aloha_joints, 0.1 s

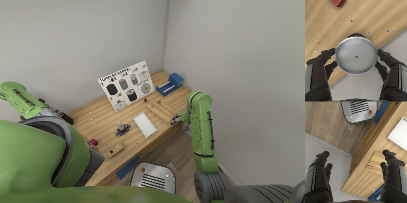R joints -14 -42 93 67 107 163 41, 400 -117 169, 0 0 -100, 18 98 0, 126, tips 18 -74 147, 18 74 147, -18 74 147, -18 -74 147. L joints 70 48 23 28 43 -123 -113, 286 767 141, 0 0 -100, -7 100 0, 99, tips 18 58 147, 18 -57 148, -18 -56 147, -18 57 147. Torso joints 726. Base. Camera 105 19 765, 58 13 -80, 22 -98 0
[1.227, 0.843, 0.401, 0.491, 0.754, -2.155, -1.979, 0.78, 0.018, 0.058, 0.147, 0.018, -0.057, 0.148, -0.018, -0.056, 0.147, -0.018, 0.057, 0.147, -0.242, -0.733, 1.618, 1.174, 1.868, 2.838, 0.719, 1.00, 0.018, -0.074, 0.147, 0.018, 0.074, 0.147, -0.018, 0.074, 0.147, -0.018, -0.074, 0.147, 0.726, 0.000, 0.000, 0.000]

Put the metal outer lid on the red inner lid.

[1.226, 0.848, 0.376, 0.492, 0.736, -2.126, -1.995, 0.66, 0.018, 0.051, 0.147, 0.018, -0.047, 0.149, -0.018, -0.045, 0.148, -0.018, 0.047, 0.148, -0.242, -0.733, 1.619, 1.174, 1.868, 2.838, 0.719, 1.00, 0.018, -0.074, 0.147, 0.018, 0.074, 0.147, -0.018, 0.074, 0.147, -0.018, -0.074, 0.147, 0.726, 0.000, 0.000, 0.000]
